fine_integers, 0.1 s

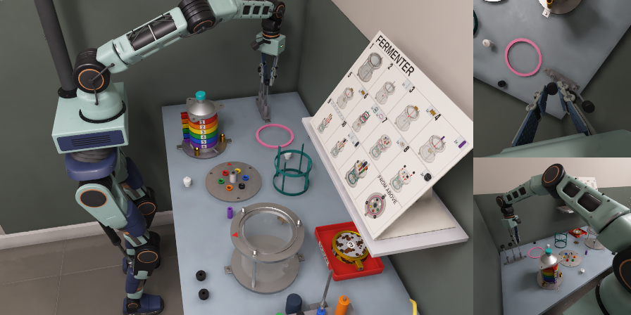R 646 195 186, -1 -1 -100, -70 71 0, 25. Base. Camera 235 -1204 1065, 15 73 -67, 98 -20 0
64607,19482,18617,11864,-28896,112,2531,0,0,0

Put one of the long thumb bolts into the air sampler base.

64607,19482,20817,11864,-28894,135,51,6,-2,-1
